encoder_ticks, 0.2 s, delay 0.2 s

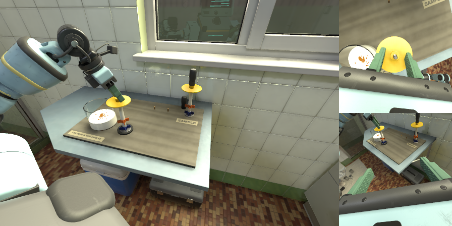R joints 89 25 -17 129 -93 85 2, 434 -57 288, 22 89 -39, 98 -21 5, 110. L joints 14 84 48 111 -89 95 9, 443 512 180, 38 -7 -92, -16 -99 1, 45. Torso joints 295. Base. Camera 214 58 432, 62 54 -58, 66 -75 0
3065,2329,1852,3517,988,3019,2069,110,2204,3002,2589,3312,1038,3127,2146,45,295,0,0,2048

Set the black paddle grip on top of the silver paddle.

3065,2329,1852,3517,988,3019,2069,110,2240,3067,2611,3265,1096,3167,2150,45,295,0,0,2048
